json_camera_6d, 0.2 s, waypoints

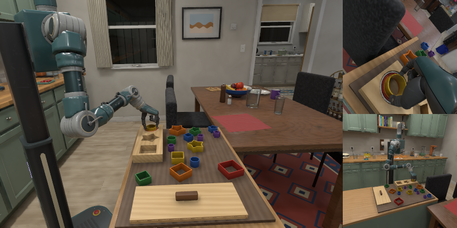R -110 64 1083, 2 94 33, 92 -15 37, 34, tips 15 13 125, 15 77 125, 6 45 63, -10 42 56, -22 42 50. Base. Camera 492, -2 -94 -34
{"arm": {"position": [-0.110, 0.064, 1.083], "rotation": [-0.395, -0.299, 0.869, 0.918, -0.152, 0.366], "gripper": 0.034, "thumb": [0.015, 0.013, 0.125], "index": [0.015, 0.077, 0.125], "middle": [0.006, 0.045, 0.063], "ring": [-0.010, 0.042, 0.056], "little": [-0.022, 0.042, 0.050]}, "base": [0.000, 0.000, 0.000]}

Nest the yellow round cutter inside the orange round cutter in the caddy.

{"arm": {"position": [-0.110, 0.064, 1.084], "rotation": [-0.395, -0.299, 0.868, 0.918, -0.152, 0.366], "gripper": 0.020, "thumb": [0.015, 0.013, 0.125], "index": [0.015, 0.076, 0.125], "middle": [0.006, 0.045, 0.063], "ring": [-0.010, 0.043, 0.056], "little": [-0.022, 0.042, 0.050]}, "base": [0.000, 0.000, 0.000]}
